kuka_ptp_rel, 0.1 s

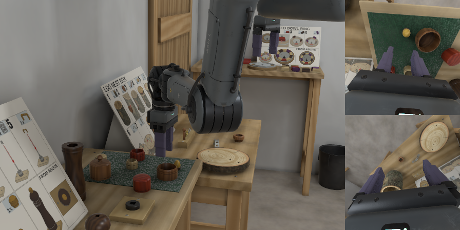R joints -39 117 20 111 -62 11 128, 408 -448 301, 0 0 -100, 0 100 0, 94. L joints 8 -5 -31 84 8 -94 46, 429 24 57, 0 -1 -100, -39 92 0, 44. Torso joints 761. Base. Camera -390 854 487, 66 -70 -27, -72 -69 1

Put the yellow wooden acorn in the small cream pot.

L: PTP_REL {A1 -0.20, A2 0.19, A3 -0.75, A4 0.51, A5 1.86, A6 -0.18, A7 2.57}
